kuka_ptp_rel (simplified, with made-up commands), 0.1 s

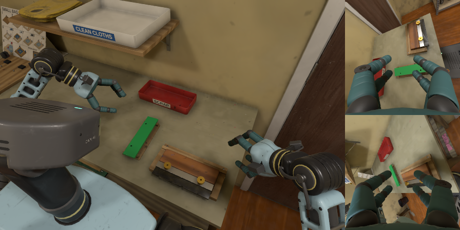R joints -11 66 52 133 -68 87 -15, 371 -274 1038, 48 58 -66, -38 -54 -75, 44, tips 19 -30 131, 19 31 131, -19 31 131, -19 -31 131. L joints 53 61 -13 128 -70 87 -133, 384 147 1066, 26 -69 -67, -90 9 -44, 44, tips 19 30 131, 19 -30 132, -19 -30 132, -19 30 132. Torso joints 571. Base. Camera -8 -245 1538, 63 29 -72, 40 -91 -2

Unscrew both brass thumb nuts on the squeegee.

R: PTP_REL {A1 -1.13, A2 4.84, A3 -1.52, A4 0.81, A5 -0.13, A6 -0.88, A7 13.00}
R: GRIP(31.6)
R: SET_thumb({thumb_x 0.0, thumb_y 6.6, thumb_z -0.7})
R: SET_index({index_x 0.0, index_y -10.4, index_z -1.6})
R: SET_middle({middle_x 0.0, middle_y -10.4, middle_z -1.6})
R: SET_ring({ring_x 0.0, ring_y 10.4, ring_z -1.6})
L: PTP_REL {A1 4.37, A2 -5.08, A3 -6.59, A4 0.01, A5 -3.62, A6 3.27, A7 1.05}
L: GRIP(22.7)
L: SET_thumb({thumb_x 0.0, thumb_y -8.2, thumb_z -2.0})
L: SET_index({index_x 0.0, index_y 12.8, index_z -3.0})
L: SET_middle({middle_x 0.0, middle_y 12.8, middle_z -3.0})
L: SET_ring({ring_x 0.0, ring_y -12.8, ring_z -3.0})
